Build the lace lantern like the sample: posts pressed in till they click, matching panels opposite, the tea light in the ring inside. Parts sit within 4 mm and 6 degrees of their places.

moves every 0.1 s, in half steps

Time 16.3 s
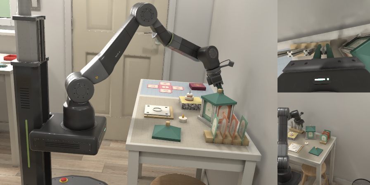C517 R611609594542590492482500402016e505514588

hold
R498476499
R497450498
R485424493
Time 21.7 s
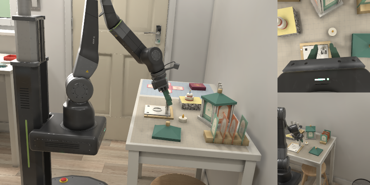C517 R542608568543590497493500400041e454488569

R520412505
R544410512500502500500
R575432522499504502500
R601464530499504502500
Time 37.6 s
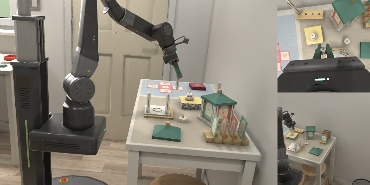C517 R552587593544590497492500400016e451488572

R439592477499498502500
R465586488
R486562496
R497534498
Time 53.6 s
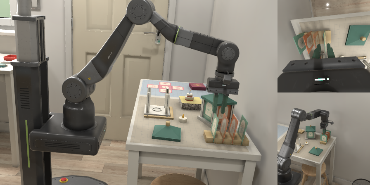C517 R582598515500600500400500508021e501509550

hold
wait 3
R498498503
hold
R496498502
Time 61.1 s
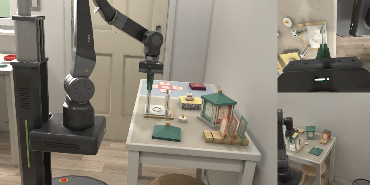C517 R518599582500600498400500507001e444487567

R499476497
R498462499
R500452500
R500450500
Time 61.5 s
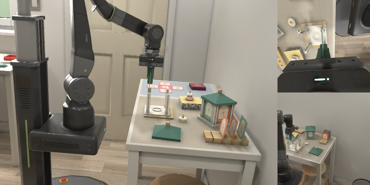C517 R518590582501600498400501507001e439487565

R500458500
R500476500
hold
hold
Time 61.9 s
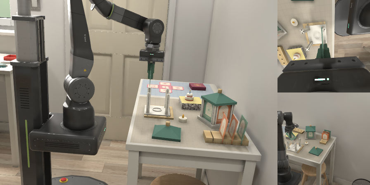C517 R518586582501600498400501507001e436487564

R502500497503500499500
R509502482507500500500
R517508464514500499500
R526526445529500499500
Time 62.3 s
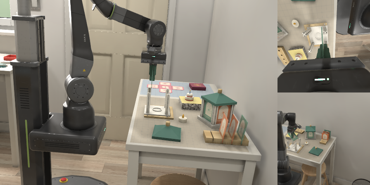C517 R520587577501600507400500507001e437487564

R529544433543500498500
R515552425551500496500
R496552425554498495500
R478556428554498495500
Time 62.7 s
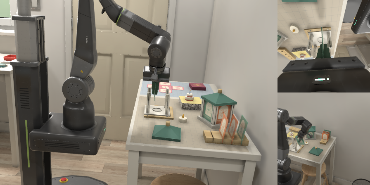C517 R522598561503589545400500507001e450488563

R470564438550500495500
R475570457535500496500
R484570476520500498500
R491556492
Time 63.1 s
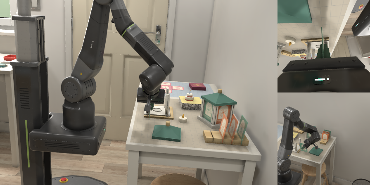C517 R518614552505576565400500507001e469493550

R497538498
R499518502
hold
hold
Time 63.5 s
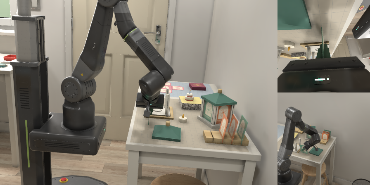C517 R517617552505576564400500507001e474495548

hold
hold
R497506501500498500500
R497512501499498502512
hold
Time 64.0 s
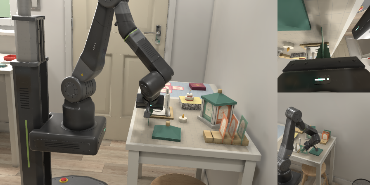C517 R517618552504577564400500506001e475495547

R500502500
hold
hold
hold
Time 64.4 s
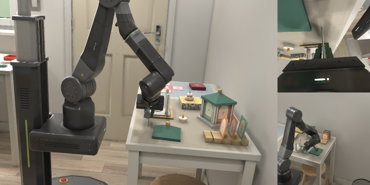C517 R517619552504577564400500506013e475495547

R498498499491500499500
R499494497481500500500
R498492496471500501500
R498492496466500503500
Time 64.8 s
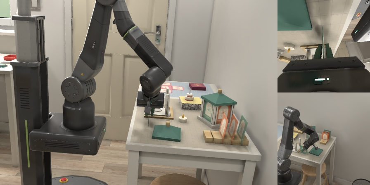C517 R517618551503584554400500506013e470493552

R497490493463500503500
R498488492463500503500
R500488493464500502500
R500488493464500502500
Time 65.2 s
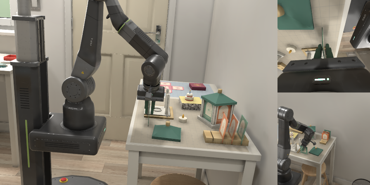C517 R517616550501596529400499506013e461490560

R498488492464500502500
R498488492467500501500
R499490495473500502500
R500492496481500500500
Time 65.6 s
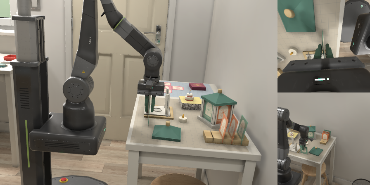C517 R517613548500600505400500507013e455488564

R499496497490500501500
hold
hold
R500500500
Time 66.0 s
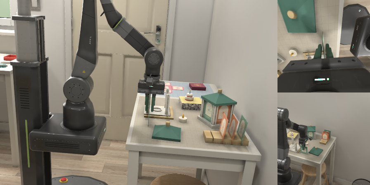C517 R517613548499600500400499507013e454488564

R500500500501500498487
hold
hold
hold
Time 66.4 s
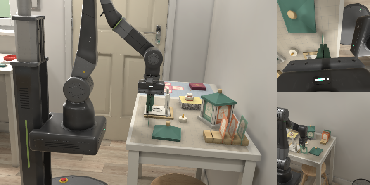C517 R517613548500600501400500507001e454488564

hold
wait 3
R500474500
R501446503
R508420519
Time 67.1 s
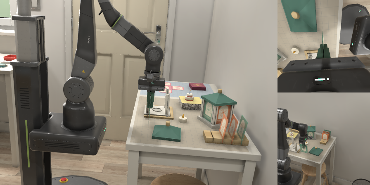C517 R517607548500600501400500507001e449488565

R518408539
R529416571
R531434596
R508446607
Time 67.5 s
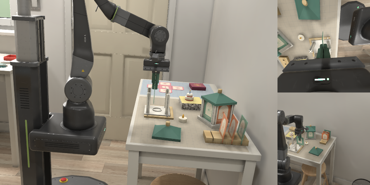C517 R523589562500600500400500506001e441487565

R479452604
R469472582
R474492555
R485502528
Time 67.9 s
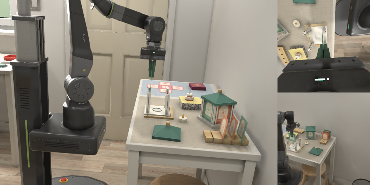C517 R518583580501600500400501507001e435487563

hold
hold
hold
R500504500
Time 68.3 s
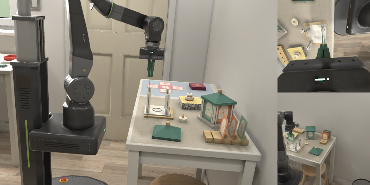C517 R517583581500600501400500507001e434487563

R500510500499502502500
R498516499
R500522500500500500500
R500536500
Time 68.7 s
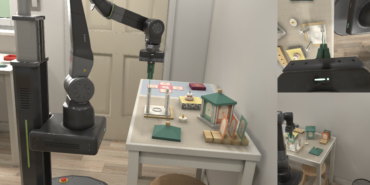C517 R517586581500600500400500507001e436487564

R498550499
R500560500
R500564500
R500564500
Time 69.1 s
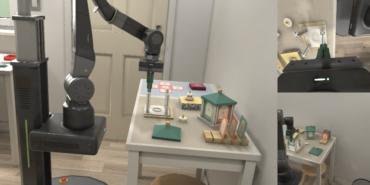C517 R517599581500600500400500507001e443487567

R498558499
R498544499
R500526500
R500512500
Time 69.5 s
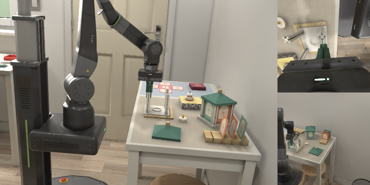C517 R517609581500600500400500507001e450488570

hold
hold
R500500500500500500519
hold
hold
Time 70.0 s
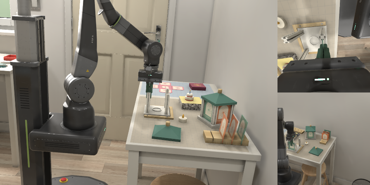C517 R517609581500600501400500507002e450488570

hold
hold
hold
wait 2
R498466499
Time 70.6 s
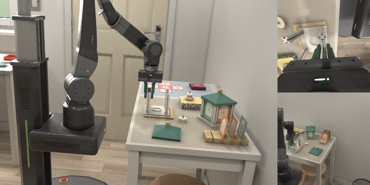C517 R517609581499600500400499507020e451488570

R503434495
R519416481
R541418464497500501500
R566440441495500501500
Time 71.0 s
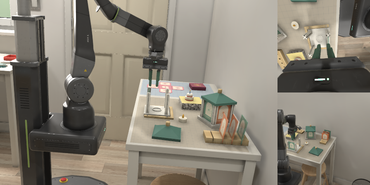C517 R524591576500600499400500507020e443487567

R584468422492500502500
R595490412490500501500
R596504411488500500500
R596514411487500499500
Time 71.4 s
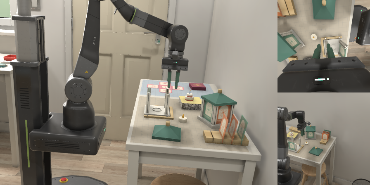C517 R544589557499600492400499507020e459489568

R596518411487500499500
R597520409486500501500
R597520409487500502500
R596520411488500500500
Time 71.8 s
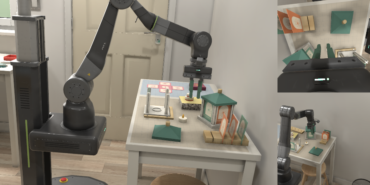C517 R565593537498599484400499508020e481496565

R595520412487500499500
R595520412488500500500
R590520416491500499500
R572516434492498498500
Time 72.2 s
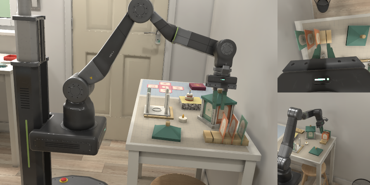C517 R585597519497597477400499508020e501508558

R551510454494498499500
R526504476
hold
hold
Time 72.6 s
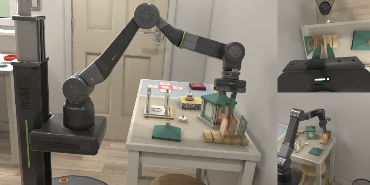C517 R590598514498597475400499507020e508513556

hold
hold
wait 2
R496498502
hold
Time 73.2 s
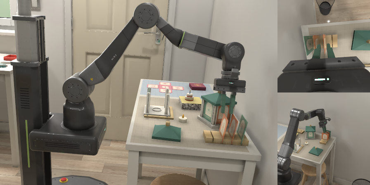C517 R590598515498597475400499507020e508513556

hold
hold
R496518500
R492536498
R491542495
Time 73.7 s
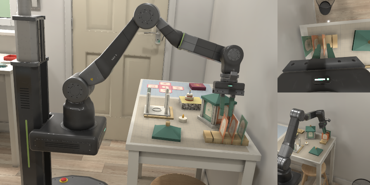C517 R589602514498597475400499507020e508514556

R489538496498502499500
R490536497
R492530498
R496516500
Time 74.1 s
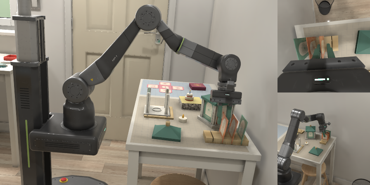C517 R588611513498597474400500508020e510515555

hold
hold
R497498501500500500480
hold
hold
